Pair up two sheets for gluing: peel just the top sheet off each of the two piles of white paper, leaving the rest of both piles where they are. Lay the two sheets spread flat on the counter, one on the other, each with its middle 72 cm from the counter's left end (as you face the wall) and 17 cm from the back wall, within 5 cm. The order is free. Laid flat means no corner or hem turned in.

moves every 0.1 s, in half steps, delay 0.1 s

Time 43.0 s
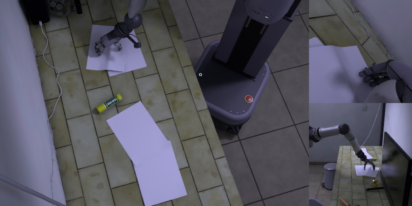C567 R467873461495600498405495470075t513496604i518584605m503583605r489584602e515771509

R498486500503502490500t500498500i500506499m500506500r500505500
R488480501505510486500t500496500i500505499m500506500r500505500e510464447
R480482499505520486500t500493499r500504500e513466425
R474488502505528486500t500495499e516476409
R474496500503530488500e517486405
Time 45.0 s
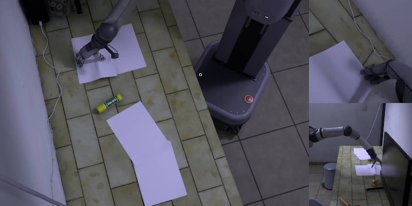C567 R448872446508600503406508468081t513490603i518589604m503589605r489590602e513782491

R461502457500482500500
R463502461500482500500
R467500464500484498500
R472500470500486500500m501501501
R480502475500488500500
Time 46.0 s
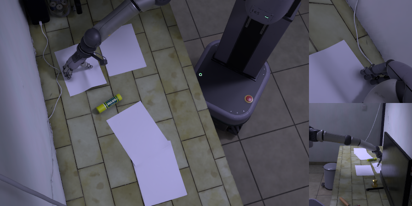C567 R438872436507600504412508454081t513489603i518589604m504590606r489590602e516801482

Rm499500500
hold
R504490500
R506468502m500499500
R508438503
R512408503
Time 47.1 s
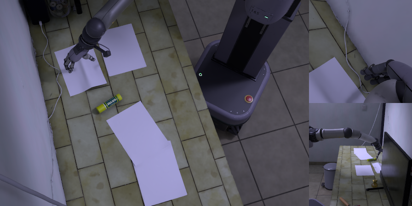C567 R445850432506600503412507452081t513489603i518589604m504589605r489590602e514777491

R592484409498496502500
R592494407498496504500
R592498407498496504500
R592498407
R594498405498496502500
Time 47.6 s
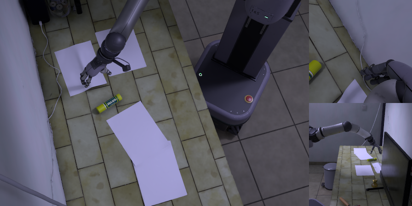C567 R463847413503600502413504450081t513489603i518589604m504589605r489590602e519769480

R592498407498496502500
R592498407498496502500
R592498407498496502500
R594498407496496502500e547498428
R590498409496496504500e551502430
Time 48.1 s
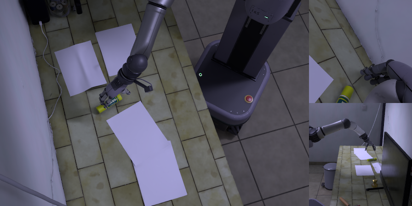C567 R482847393502600501415502448081t513489603i518589604m504589605r489590602e527767465

R584498416e550506436
R573498429498498502500
R558498442498498502500
R541498459
hold
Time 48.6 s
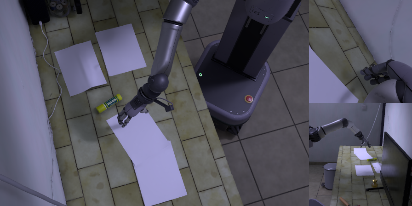C567 R497847377500600500416500446081t513489603i518589604m504589605r489590602e536769454

hold
R504498500
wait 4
R502496502
hold
hold
hold
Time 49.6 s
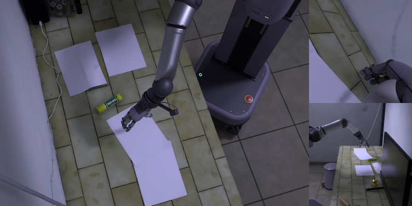C567 R499847375499600499416499446081t513489603i518589604m504590605r489590602e536770454

R502498502
Rt500498499i500504498m500502499
Rt500491496i500511495m500507496r500504498
Rt499484491i500516490m500515491r500508496
Rt498484489i500517489m500516489r500516490
Rt498488491i500509492m500511492r500517488
Rt501494494i500508492m500508493
Rt501497496m500505496r500507494
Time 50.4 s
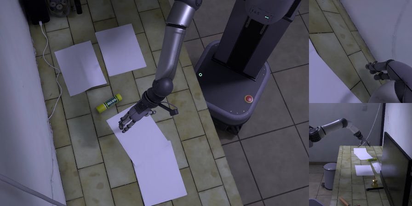C567 R499847375499600499416499446081t511471592i518606595m503607594r489607592e536769454

hold
R504500502t500502502i500496503m500496504r500496503
R504510500t500502502i500498502m500499501
R502524500t500504503i500496502m500498500
R502542498500498500500t500502502i500499501m500499501
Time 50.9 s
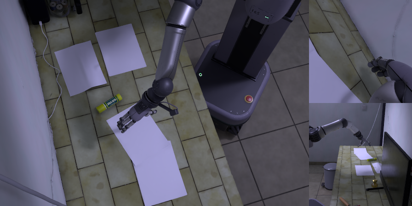C567 R499848375500600499416499446081t513471591i518607593m503608593r489607591e536770453

R502556498t500502501i500497502m500497502
R502566496t500504502i500496502m500497502
R502570496t500499500i500499500m500499500
R502572496t500501501i500499501
R502572496t500499500i500502500m500500501
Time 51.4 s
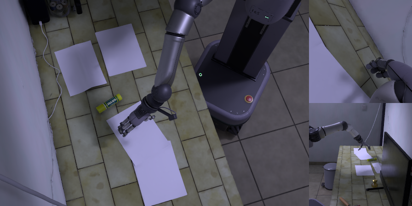C567 R499860374500600499416500445081t513474594i518603594m503605594r489606592e537780450

R502568498
R502562500
R502550500500500500500i500500499
R502538502
R504522500
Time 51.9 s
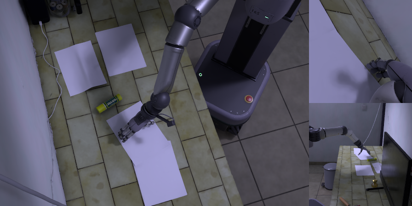C567 R499874374500600500416500445081t513474594i518604594m503605595r489606592e538791448

hold
R502504502
hold
R502502502502500500500
hold
hold
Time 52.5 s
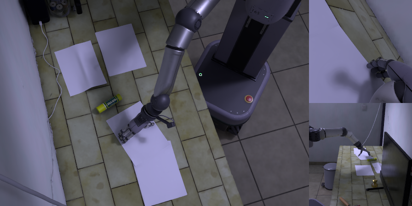C567 R499876374499600499416499445081t513474594i518605594m503606595r489606592e539792447

hold
Rt500506504i500494505m500491506r500491506
R502500502t500512507i500490507m500488508r500488508
R502498502t500512507i500489507m500487508r500488508
R502500504i500488507m500485508r500488506
R502502504i500490506m500484506r500488503
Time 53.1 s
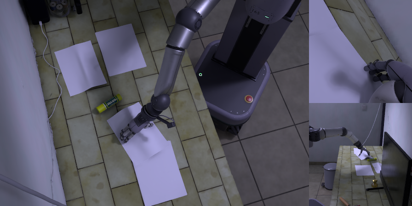C567 R499875373499600499416499445081t512481598i518595600m503601600r489594600e539791447

R502502504500500500500t500505503i500489504m500484504r500488501
R504502504t500506503i500487502m501484503r500487500
R506502504t500506503i500488501m501499500r500488500
Rt500511503i500490500r500487500
R504502504t500512502i500489500r500493500
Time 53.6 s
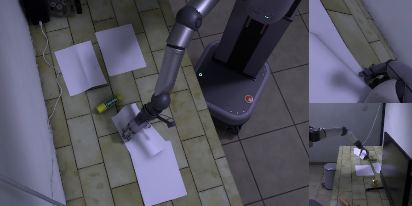C567 R499873373498600498416497445081t512488603i518580605m503589604r489575602e539790447

R502502504i500488500r500495500
R500502502500500500500t501513501i500489500r500496500
R500502502t500513500i500495500
R502502502t500513500i500495500
R502502502502500500500t500512500
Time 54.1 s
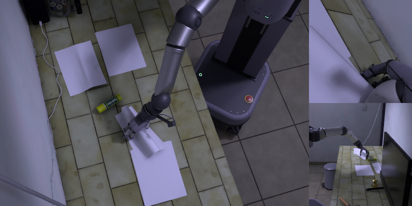C567 R499873374499600499416498445066t512502604i518569605m503593604r489566602e539789448

R500500502t501504500i500496500m500497501r500507500
Rt501507500i500493499m500494502r500506500
R500500500t501510500i500492499m500493502r500504500
R502498500500500500500i500492499m500494501
R502496500t501510499i500494499m500494500r500497500
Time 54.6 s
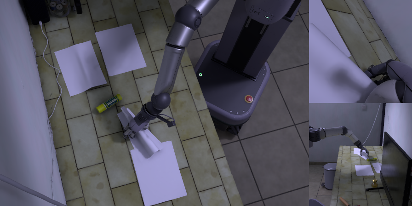C567 R499873374499600500416499445049t513513604i518560605m503587605r489572602e538789448

R502494500t500508499i500494500m500494500r500495500
R500490500t500507499i500494500m500495500r500494500
R502486502t500506499i500494500m500495500r500494500
R502484502i500495499m500495500r500495500
R502480502t500501500i500497500r500495500
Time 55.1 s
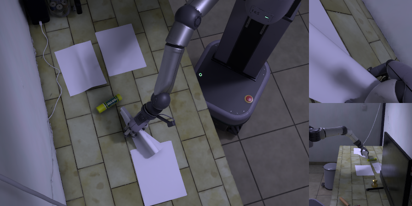C567 R499872374499600500416499445029t513523603i518551604m504579605r489565602e538788448

R502474500t500499501r500496500
R502464500t500498501i500500501r500497500e500472502
R502456502t500498501m500499500r500497500e498466504
R502444502e496460506
R502436502t500499500m500499500r500498500e495456512
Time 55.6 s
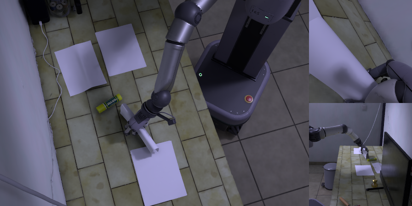C567 R499865374499600500416499445028t513522604i518550605m504576605r489559602e538782449

R502432500t500499500m500499500e493458515
R502436500502500498500e495464512
R504446500
R504460500t500499500
R504476502
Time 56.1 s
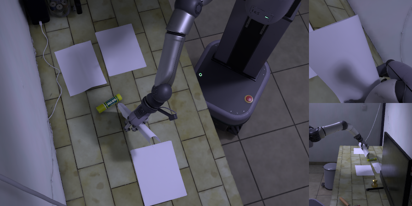C567 R499853373500600500416500445029t513521604i518550605m504575605r489558602e537774452

hold
hold
hold
R489490517
R474482534
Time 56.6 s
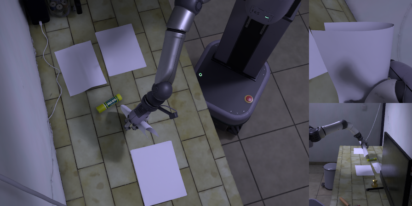C567 R499851374500600500416500445030t513520604i518550605m504575605r489558602e537773452

R456472555498502502500
R443470570
R434474581500504500500
R426482589500504500500
R424488592500504500500
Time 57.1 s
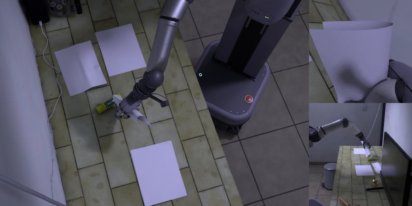C567 R490847385499600500416499446030t513520604i518550605m504575605r489558602e531767461

R422494594500504500500e464486565
R424498594502504500500
R424500594500506500500
R422500594
R423500596500504502500
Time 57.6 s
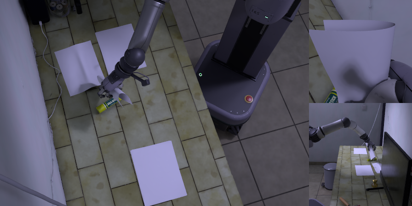C567 R472846406500600500414500449030t513520604i518550605m504575605r489558602e522765478

R422498594500504502500
R424498594
R422498594500506500500
R422500594
R422504594
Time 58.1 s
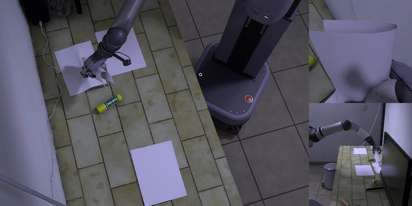C567 R455846426499600499412499452030t513520604i518550605m504575605r489558602e516769492

R426510591500502502500
R435526579
R450542562
R470554536
R487556517
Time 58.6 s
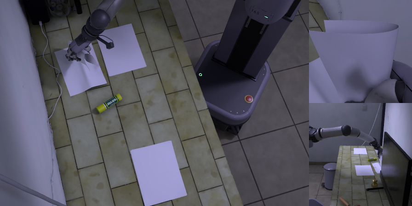C567 R441851442499600500412499453030t513520604i518550605m504575605r489558602e513778500

R498548504
R502538500
R502530500
R502524500
R502520500
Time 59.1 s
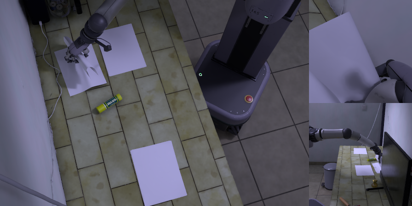C567 R440861444499600500412499453030t513520604i518550605m504575605r489558602e512783497

R504518500
hold
hold
hold
hold
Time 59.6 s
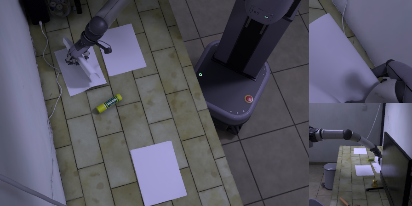C567 R440864444499600500412499453030t513520604i518550605m504575605r489558602e512785496

R504500502500506500500
R506500502500512500500t500498500i500503501m500499500r500502500
R506502502500518500500t500494500i500511501m500496500r500506500e504484476
R504502500500520500500t500492501i500516501m500494500r500510500
R502502500500516500500t500493501i500514500m500494500
R502502500500512500500t500495500
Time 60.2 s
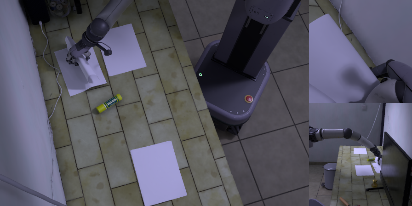C567 R440864444499600500408499460037t513516604i518559606m504571605r489563602e513782493

R502504500r500502500
R502506500500504500500
R502506500
R502506502
R502506502
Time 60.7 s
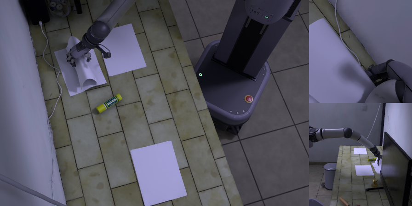C567 R440866444499600499406499466044t513511604i518567606m504568605r489568602e513783491

R502506502
R502504500
hold
hold
hold
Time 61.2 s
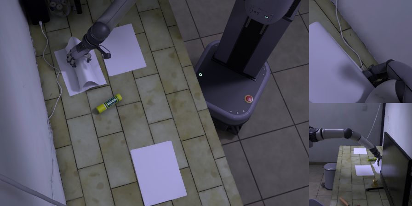C567 R440867444499600499406499466045t513511604i518567606m504568605r489568602e513784490

R502506500t500496500i500504500m500504500r500504500
R498512500t500488500i500512500m500512500r500513500
R498518498t500482500i500517500m500520500r500517500
R498516498t500476495i500524494m500523496r500524496
R502514500t500477492i500524490m500524491r500526490
R502510500t498478486i500525484m500524485r500524487
